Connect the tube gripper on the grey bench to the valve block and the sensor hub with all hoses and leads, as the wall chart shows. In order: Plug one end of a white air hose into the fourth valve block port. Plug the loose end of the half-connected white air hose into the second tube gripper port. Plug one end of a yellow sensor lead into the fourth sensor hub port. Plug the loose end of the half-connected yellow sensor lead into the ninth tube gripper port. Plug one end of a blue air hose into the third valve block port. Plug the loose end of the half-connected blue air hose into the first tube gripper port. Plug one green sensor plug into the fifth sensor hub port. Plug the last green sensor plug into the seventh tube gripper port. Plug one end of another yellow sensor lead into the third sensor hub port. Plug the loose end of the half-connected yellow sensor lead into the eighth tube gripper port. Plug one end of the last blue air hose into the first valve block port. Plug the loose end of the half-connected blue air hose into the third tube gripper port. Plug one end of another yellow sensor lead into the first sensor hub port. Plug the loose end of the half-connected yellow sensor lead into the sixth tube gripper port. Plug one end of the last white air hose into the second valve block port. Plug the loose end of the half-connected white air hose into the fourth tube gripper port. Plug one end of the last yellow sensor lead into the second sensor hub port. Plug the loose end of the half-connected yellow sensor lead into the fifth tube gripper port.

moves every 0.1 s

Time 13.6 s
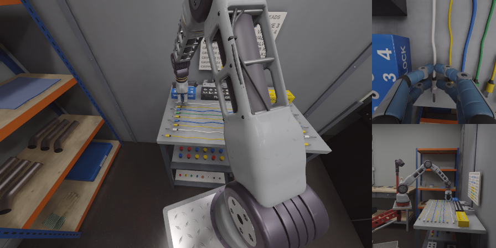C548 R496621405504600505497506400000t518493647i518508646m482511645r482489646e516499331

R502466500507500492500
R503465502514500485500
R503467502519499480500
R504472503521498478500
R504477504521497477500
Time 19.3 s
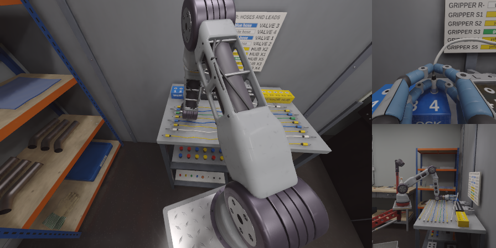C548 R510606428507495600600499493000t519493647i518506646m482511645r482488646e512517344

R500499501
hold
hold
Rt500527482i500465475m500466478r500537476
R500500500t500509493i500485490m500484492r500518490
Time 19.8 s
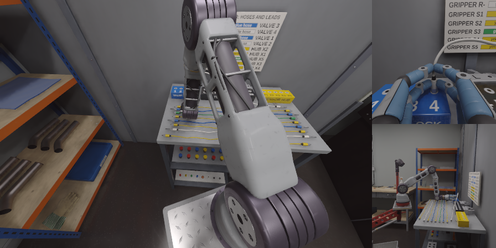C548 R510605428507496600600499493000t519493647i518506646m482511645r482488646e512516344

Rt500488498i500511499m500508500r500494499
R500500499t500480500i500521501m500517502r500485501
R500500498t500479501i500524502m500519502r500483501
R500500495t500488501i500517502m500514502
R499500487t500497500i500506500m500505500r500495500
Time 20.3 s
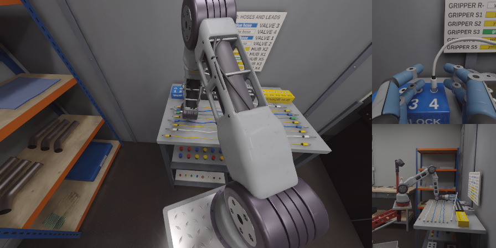C548 R510605426507496600600499493041t519471646i518529646m482529647r482472647e512516344

R499499476500501501500t500501500m500500501
R500495465501505506500i500499500m500499500r500501500
R503491458501511512500m500499500r500501500
R510488460502519520500
R518486465502525526500
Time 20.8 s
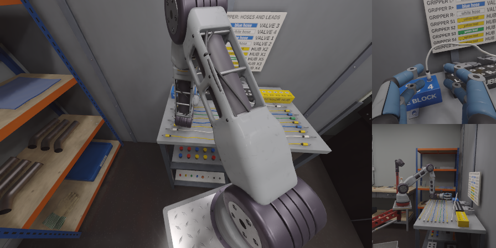C548 R513602408526497596595519475039t519472646i518528646m482528647r482472646e504510336

R525486472502529529500
R531486476502530530500
R537488480502530531500
R542488482502529531500
R547489484502529530500
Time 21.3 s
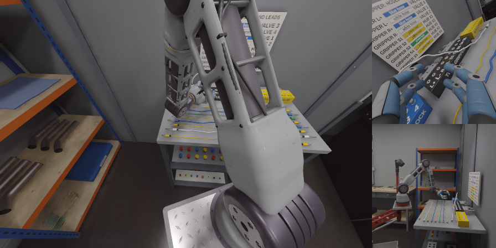C548 R532596396566520572550561438039t519472646i518528646m482528647r482472646e505496323

R552489485502530530500
R556491486502530531500
R560492487502529531500
R564494488502528530500
R567495487502528529500
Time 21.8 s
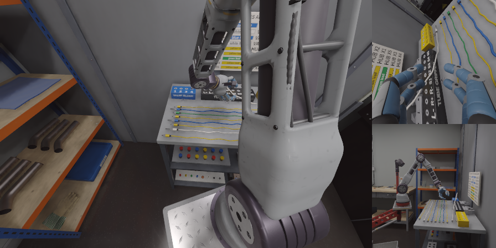C548 R563593388574557536478571433039t519472646i518528646m482528647r482472646e526482311

R569497487502527528500
R570499488502527528500
R570502489502526527500
R570504489502525526500
R571506489502524526500
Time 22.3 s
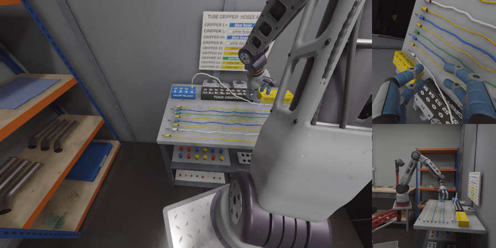C548 R598595381549587509422548460039t519472646i518528646m482528647r482472646e549479305

R571510489502524526500
R569514490501524525500
R566519491501523525500
R557523494502521523500
R546526496502518519500
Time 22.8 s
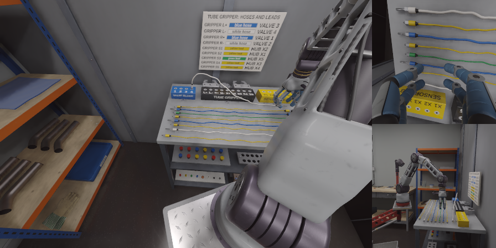C548 R630604377509600500400509498039t519472646i518528646m482528647r482472646e575489311

R529525499501512512500
R516522501501507506500
R505513502
hold
R500500500500500500500
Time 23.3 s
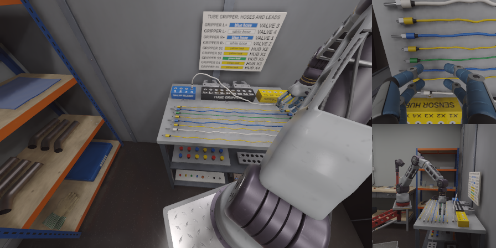C548 R636611377500600500400500507039t519472646i518528646m482528647r482472646e586496315

hold
hold
R499500500
hold
hold
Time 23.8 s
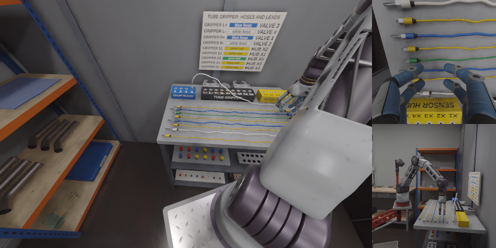C548 R635611377500600500400500507039t519472646i518528646m482528647r482472646e586496315

hold
hold
hold
hold
hold
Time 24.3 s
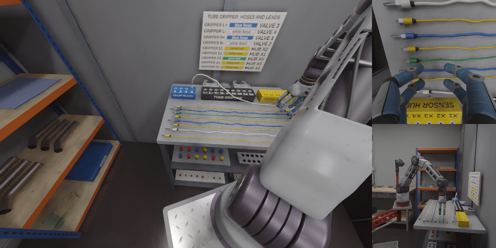C548 R635611377500600500400500507039t519472646i518528646m482528647r482472646e586496315

hold
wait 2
R505500511
R509501523
R511502529
R511502528
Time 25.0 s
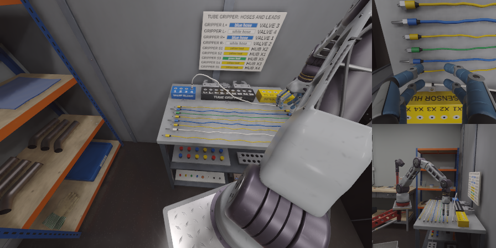C548 R639612386500600500400500507039t519472646i518528646m482528647r482472646e588501320

R512504528500499500500
R511506527
R510511523500500500500
R508516519
R505519512
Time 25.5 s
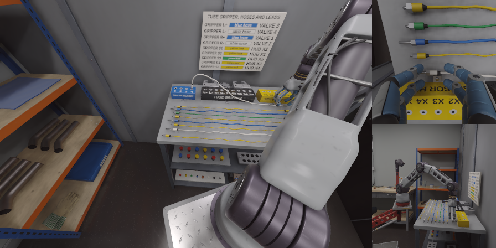C548 R644617397500600500400500507039t519472646i518528646m482528647r482472646e592513328

R502516505
R500512501
R500510500
R500508500
R500506499
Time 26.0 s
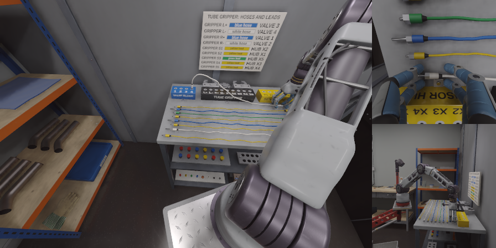C548 R644623398500600500400500507039t519472646i518528646m482528647r482472646e594517331

R499503495
R499501490
R500499488
R499499488
R500496492
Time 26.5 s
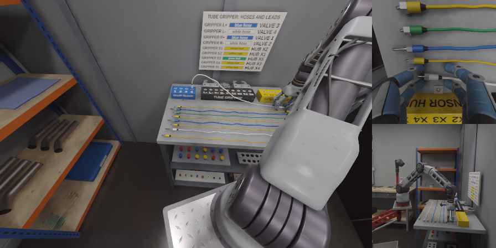C548 R644623393500600500400500507039t519472646i518528646m482528647r482472646e594514328

R500492497
R500490500
R499489500500502500500
R499488501500514500500
R498488501499527501500
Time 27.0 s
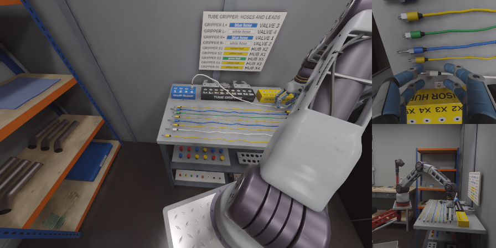C548 R643617393500600500402500520039t519472646i518528646m482528647r482472646e592511327

R498490502499536501500
R498493501500539501500
R497494501500540501500
R497495501500540501500
R497496502499540501500
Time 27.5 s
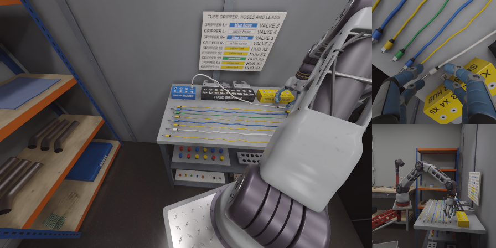C548 R642614394498600500437499578039t519472646i518528646m482528647r482472646e592510326

R496497502499540501500
R496497502499540501500
R495497502500539501500
R495497502500534501500
R495498502500526500500
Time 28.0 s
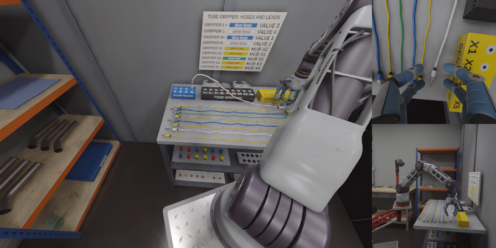C548 R640612395496600500498500600039t519472646i518528646m482528647r482472646e591509326

R497499502500515500500
hold
hold
hold
R500506500501503500500t500503500i500497500m500496500r500503500
R499513500503506500500t500507500i500494500m500493500r500507500
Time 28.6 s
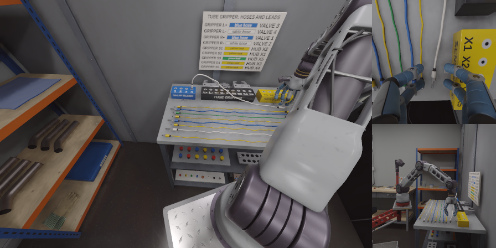C548 R639613395497600501508500600038t519473646i518527646m482527647r482473646e590509326

R499517500504508500500t500505500i500491500m500495500r500510500
R500516500503508499500t500505500i500496500m500495500r500505500
R500516500502506499500t500505500i500496500m500495500r500505500
R500516500t500503499i500496499m500495499r500505499
R500514500t500512495i500482493m500482493r500518493
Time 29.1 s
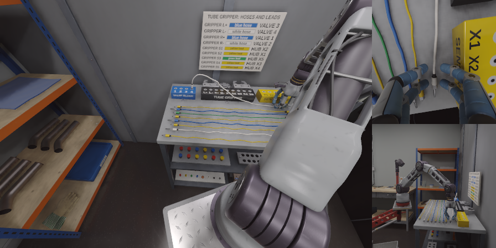C548 R639621395498600505519495598022t519482646i518519646m482519646r482482646e591510327

R500511500t500501500i500499500m500499500r500501500
R500507500t500504499i500495498m500494498r500506498
R500506500t500495503i500507504m500506503r500493503
Rm500505503r500494503
R500504500t500495502m500506502r500492503
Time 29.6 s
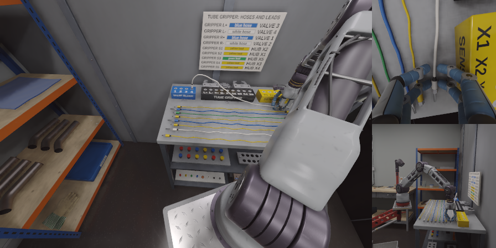C548 R639624396498600506519495598013t519486645i518515646m482516646r482487645e592512328

Rt500495502i500504501m500505502r500491503
Rt500495502r500491503
Rt500494503r500490504
Rt500497502i500500501m500500501r500495503
Rt500502501i500496500m500495500r500501502
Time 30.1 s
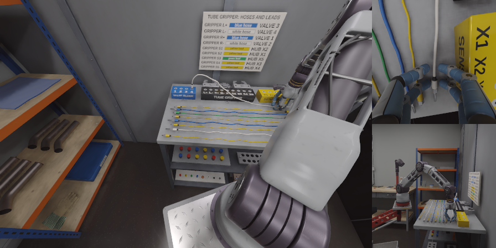C548 R639624396498600506519495598014t519485646i518516646m482518647r482486646e592511328

Rt500504500r500502501
Ri500494500m500493500r500503501
Rt500504500i500495500m500497500r500503501
Rt500504501i500495500m500499500r500498501
Rt500504500i500494499
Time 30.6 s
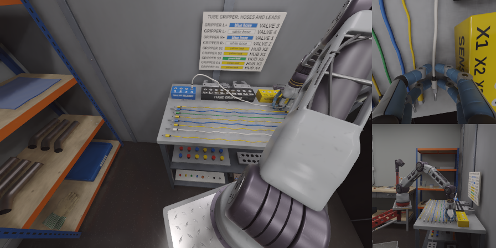C548 R639624395499600506519495598004t519490647i518510647m482514647r482487646e592511328

Rt500505500i500494499
Rt500505499i500493499
Rt500506500i500493499
Rt500507497i500488495m500489496r500508497
Rt500519490i500472484m500472486r500525488
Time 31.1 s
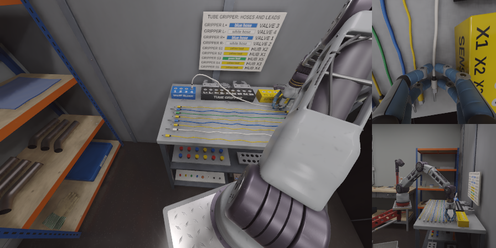C548 R639624395498600505519495598001t518492648i518509648m482513647r482487646e592512328

Rt500529481i500458469m500459473r500539475
Rt500532479i500456466m500458470r500541472
Rm500458471r500540473
Ri500457467m500459471
hold
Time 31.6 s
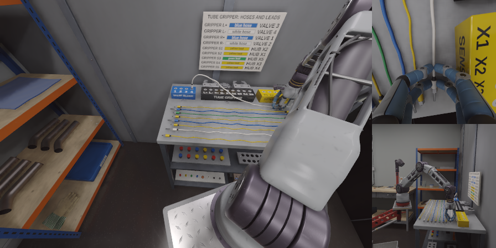C548 R639624395498600505519495598000t518492647i518507647m482511646r482489645e592512328

hold
hold
R499498501
R498489501501501500500
R494477501503501499500
R487469501505503497500
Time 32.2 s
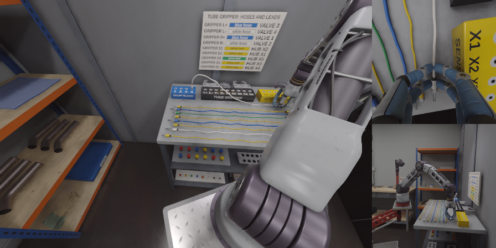C548 R638620396498600507520493598000t518492647i518507647m482511646r482489645e590509326

R472466503511510494500
R458466505516518492500
R450469506520521493500
R447475508523521495500
R446479508524520498500
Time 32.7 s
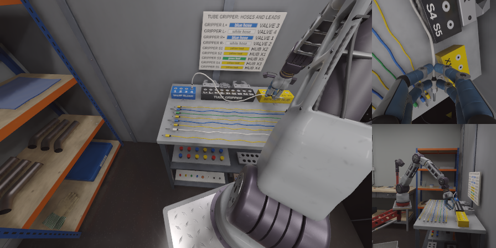C548 R618604399515593533544464582000t518492647i518508647m482511646r482489645e571488313

R445481508525518501500
R446484509526516504500
R446486509527515506500
R446488510527514509500
R444488512528511512500
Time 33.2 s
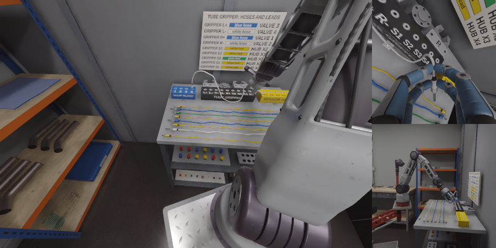C548 R591595404525572565567439542000t518493647i518507647m482511646r482489645e555479304

R446490513527509514500
R448493513526507516500
R450495513526505518500
R452496513526504519500
R455497514525502520500
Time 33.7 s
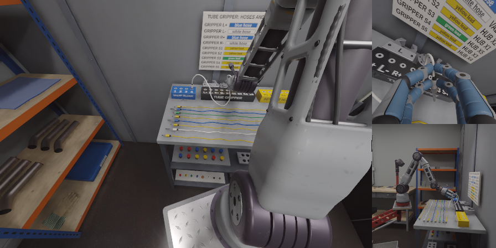C548 R565590411519542589587450505000t518493647i518507647m482511646r482489645e547481310

R457499515524501521500
R460501517523499522500
R463503518522498522500
R471505518520498520500
R479507518517498517500
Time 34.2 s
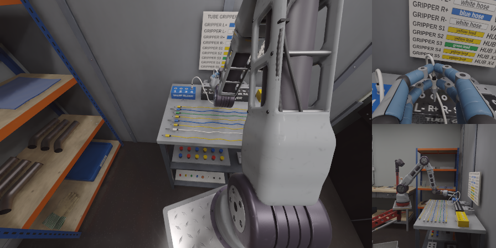C548 R545590419509510599599487492000t518493646i518506647m482511646r482489645e540493328

R488508517513498512500
R493509514508499507500t500530480
R497506508504499503500
R499502503502500501500
R501500501501500500500
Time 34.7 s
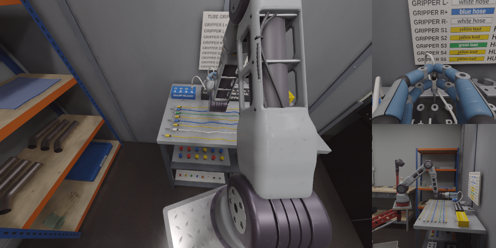C548 R541592425507498600600500493000t518493646i518506647m482511646r482489645e538502337

hold
R501500500
hold
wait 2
R500503501
R499506502
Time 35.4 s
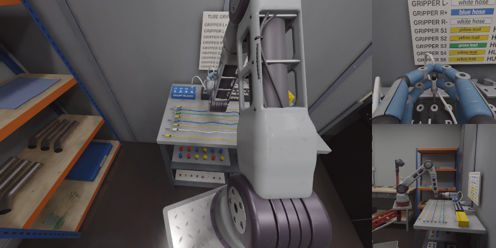C548 R541592425507497600600500493000t518493646i518506647m482511646r482489645e538503338

R499511502
R500513501
R500512500
R500509500
R500507500
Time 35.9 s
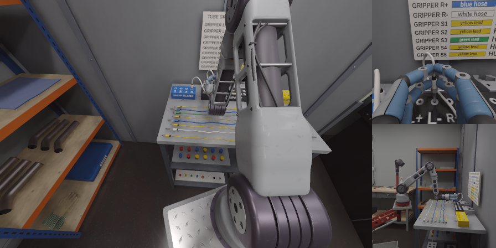C548 R541598426507497600600500493000t518493646i518506647m482511646r482489645e538507342

R500508500
R500506500
hold
hold
hold
R500506500
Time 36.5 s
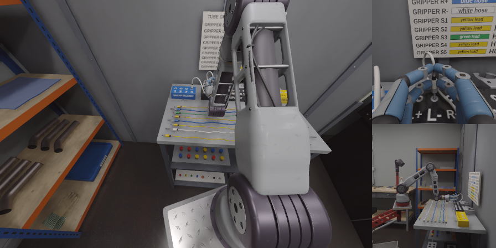C548 R541600426507497600600500493000t518493646i518506647m482511646r482489645e537509343

R500511500
R500515500
R500516500
R500516500
R500519500
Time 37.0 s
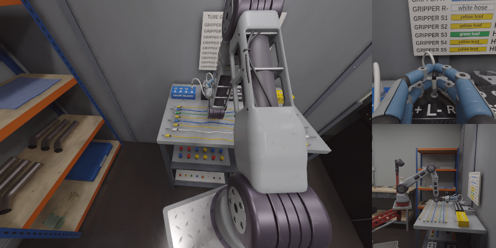C548 R541603426507496600600500493000t518493646i518506647m482511646r482489645e537513346

R500520501
R500516501
R500515501
hold
R500510501
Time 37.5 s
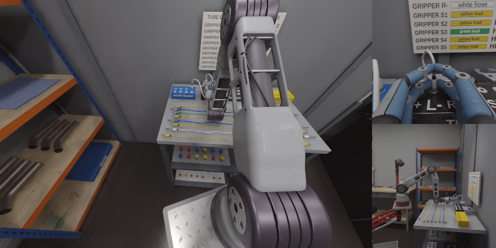C548 R541606426507495600600500493000t518493646i518506647m482511646r482489645e537516348

R500506501
R500502501
R500499501
R500499501
R500499501
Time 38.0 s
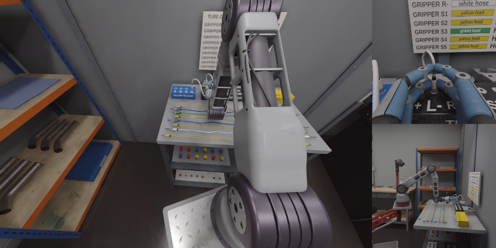C548 R541605425507497600600500493000t518493646i518506647m482511646r482489645e537514346

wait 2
Rt500527483i500463472m500463475r500536477
R500500500t500510493i500482488m500481490r500518491
Rt500490499i500508498m500505499r500495500
R500500499t500483500i500518500m500514500r500486501
R500500498t500482501i500520500m500515500r500485501
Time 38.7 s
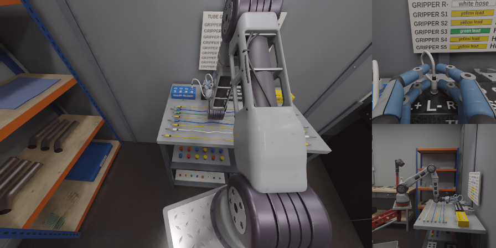C548 R541605425507497600600500493019t518481646i518516646m482518646r482482646e537513346

R500500495t500489501i500515501m500512501
R499500487498500500500t500497500i500505500m500504500r500496500
R499498476495500499500t500501500m500500501
R501494465489500495500r500501500
R505489458484499489500
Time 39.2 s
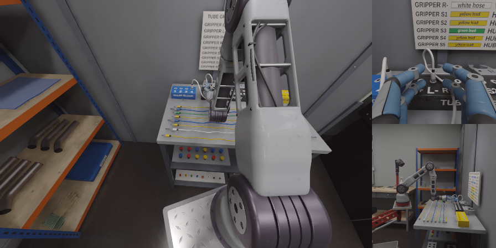C548 R541604414507508599600494494034t518475646i518525646m482525647r482475646e537507342

R512484459479499481500
R521483464475498474500r500501500
R531482471473496470500
R540483476472494470500
R548484480472493471500
